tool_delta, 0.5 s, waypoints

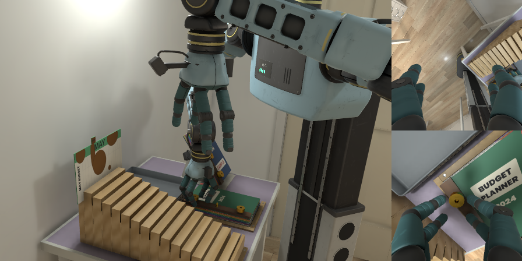R 41 602 1071, 0 100 0, 84 1 54, 33, tips 18 -25 131, 19 24 131, -19 24 131, -19 -24 131. L 21 220 620, 0 100 0, -40 0 92, 112, tips 19 66 131, 19 -66 131, -19 -66 131, -19 66 131. Base. Camera 663, 2 33 94, 100 -6 0

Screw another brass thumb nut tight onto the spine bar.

R507514500500500396500t500500500i500500500m500500500r500500500 L500499500 B500500500
